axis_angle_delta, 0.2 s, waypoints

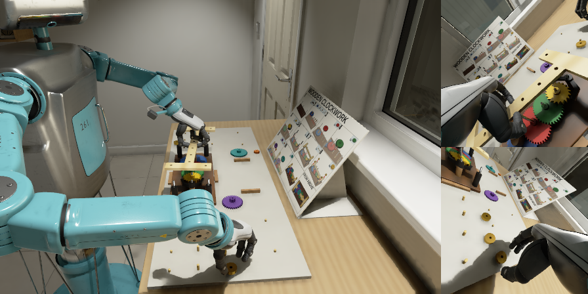R 532 -401 51, 0 0 -100, 76 65 0, 40, tips 15 20 124, 24 74 125, 7 74 126. L 444 23 114, 0 0 -100, -100 10 0, 11, tips 17 -29 106, 18 -64 108, 7 -45 63. Base. Camera 480 -863 564, 5 89 -45, 100 -6 -1

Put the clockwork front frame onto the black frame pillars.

right position: 0.0 0.0 0.0; gripper: 4.0; thumb: 0.0 0.0 0.0; index: 0.0 0.0 0.0; middle: 0.0 0.0 0.0
left position: -0.4 -1.2 -0.4; rotation: 0.01 0.00 1.00 4.5; gripper: 0.0; thumb: 0.0 -0.5 -0.3; index: 0.1 0.8 -0.3; middle: 0.0 0.0 0.0
base: 0.0 0.0 0.0
